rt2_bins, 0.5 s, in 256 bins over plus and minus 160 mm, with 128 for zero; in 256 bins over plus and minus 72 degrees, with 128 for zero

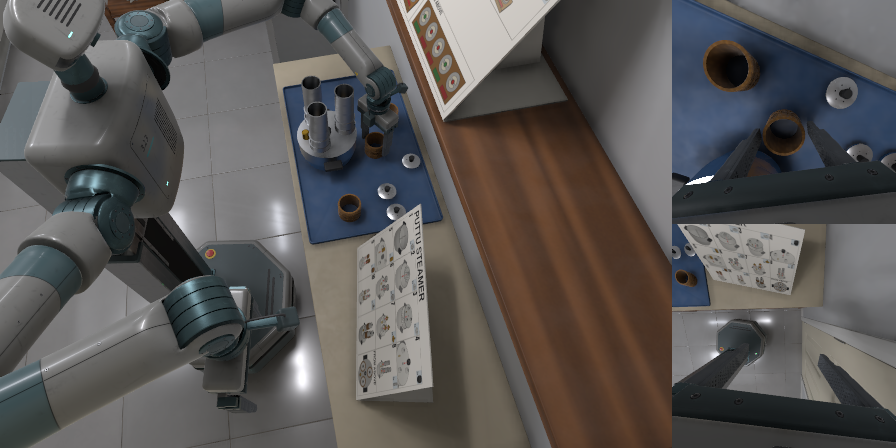R 371 -475 474, 0 0 -100, 0 -100 0, 128. L 627 288 45, 0 0 -100, 65 -76 0, 84. Base. Camera 531 -618 1209, -3 47 -88, 100 -1 -4

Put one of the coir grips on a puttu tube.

0 128 128 128 128 128 128 0 128 128 127 128 128 128 147 128 128 128
